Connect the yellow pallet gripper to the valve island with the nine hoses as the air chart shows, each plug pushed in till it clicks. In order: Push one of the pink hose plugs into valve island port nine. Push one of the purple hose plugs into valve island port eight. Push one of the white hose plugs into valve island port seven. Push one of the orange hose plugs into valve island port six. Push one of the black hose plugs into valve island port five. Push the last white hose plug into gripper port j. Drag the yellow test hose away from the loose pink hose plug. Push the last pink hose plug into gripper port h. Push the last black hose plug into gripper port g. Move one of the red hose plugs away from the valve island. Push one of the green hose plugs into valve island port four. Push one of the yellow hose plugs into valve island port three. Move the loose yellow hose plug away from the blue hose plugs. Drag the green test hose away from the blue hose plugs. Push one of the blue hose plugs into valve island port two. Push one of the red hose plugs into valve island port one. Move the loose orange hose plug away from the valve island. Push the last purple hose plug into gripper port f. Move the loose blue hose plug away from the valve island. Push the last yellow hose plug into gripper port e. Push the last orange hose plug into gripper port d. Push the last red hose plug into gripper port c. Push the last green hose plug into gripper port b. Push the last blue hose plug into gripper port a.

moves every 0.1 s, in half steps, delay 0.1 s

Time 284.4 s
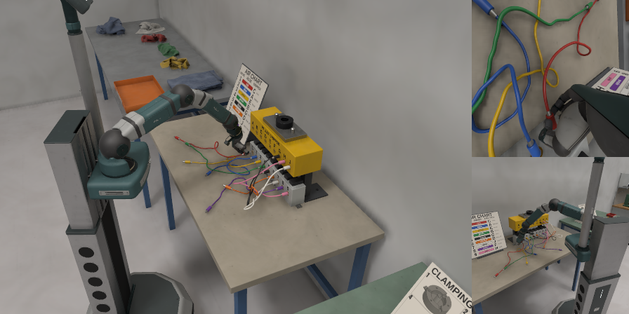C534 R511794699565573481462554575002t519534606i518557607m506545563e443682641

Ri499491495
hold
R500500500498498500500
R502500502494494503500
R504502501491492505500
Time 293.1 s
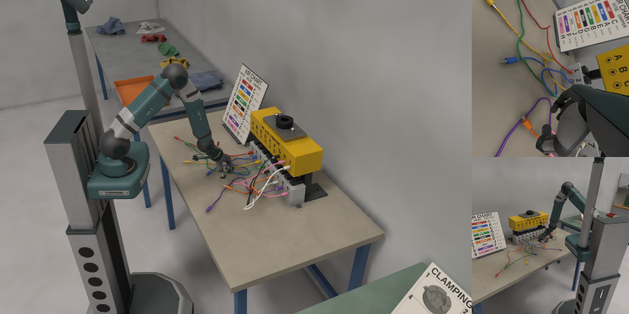C534 R489789646526593473546513588015t517526606i518569607m506543574e442651618

R501516496503500495500
R501534492507502491500
R502552490508502487500
R502558488510502484500
R500552490508502487500
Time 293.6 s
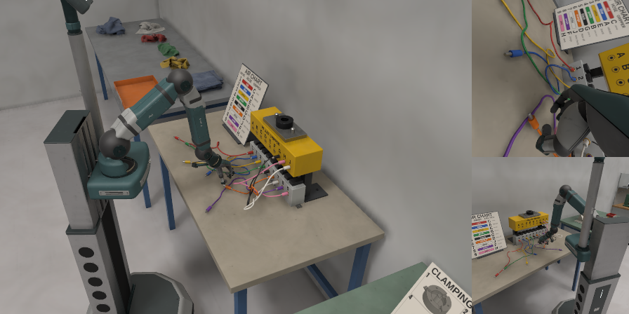C534 R490798644534591477548504588015t517526606i518569607m506543574e448661621

R501538494505500491500
R500520498
hold
R500500500
hold
R500502500
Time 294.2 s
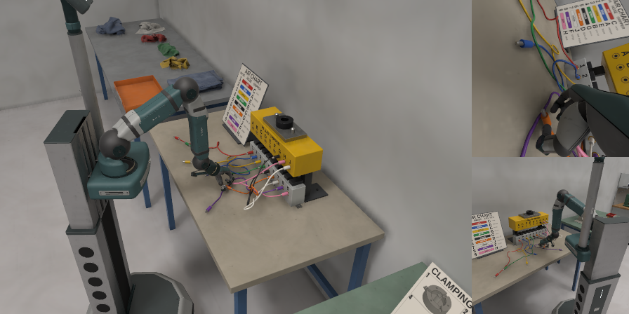C534 R490803643537590479548501588015t517526606i518569607m506543574e451666622

R496508499502500500500
R494514499
R494510499
hold
R500500498
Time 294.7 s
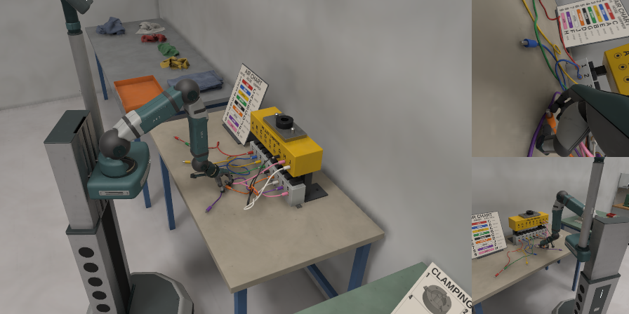C534 R489805643538590480548500588015t517526606i518569607m506543574e452668623

hold
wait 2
Rt500504500i500496500
hold
Ri500496500
Rt500502500i500496500
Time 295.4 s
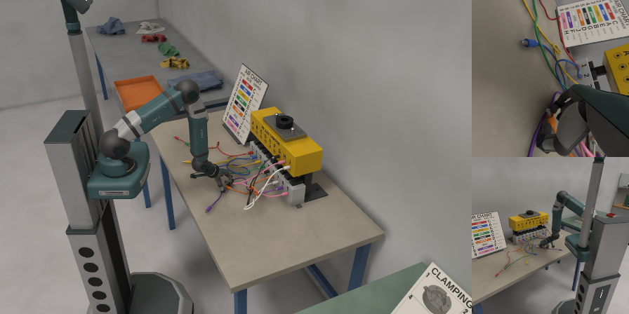C534 R489806643538590480548500588010t517529606i518565607m506543574e452668622

Rt500502500i500496500
Rt500498500i500496500
Rt500496500i500496500
Ri500496500
Rt500498500i500495500
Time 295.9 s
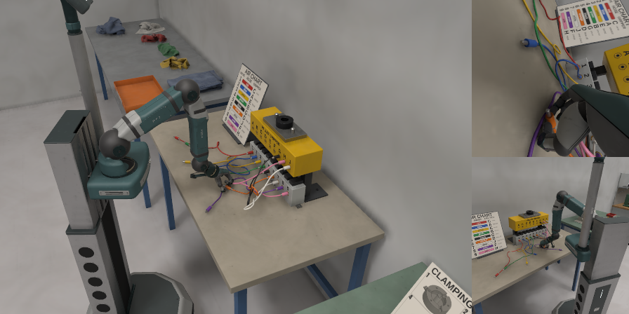C534 R489806643538590480548500588009t517528606i518560608m506543574e452668622

Ri500495500
Ri500495500
Ri500495500
R500500500i500495500
Rt501508498i502493496m500500499
